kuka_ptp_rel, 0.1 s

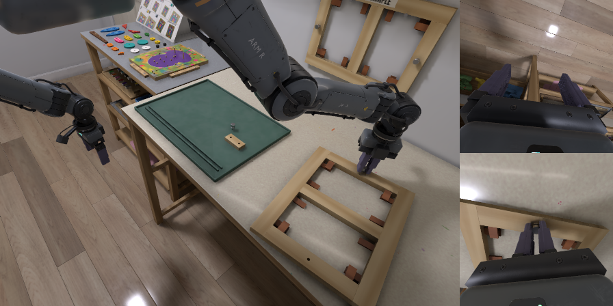R joints 32 11 25 45 23 -78 106, 532 -498 837, -1 0 -100, 41 -91 0, 14. L joints -47 -7 10 97 -4 -49 -9, 61 269 694, 0 0 -100, 0 100 0, 94. Torso joints 570. Base. Camera -162 -525 1395, 56 45 -69, 66 -75 6

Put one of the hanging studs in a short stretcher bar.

R: PTP_REL {A1 0.17, A2 0.07, A3 0.12, A4 -0.47, A5 -0.14, A6 0.32, A7 0.04}
R: GRIP(8.3)
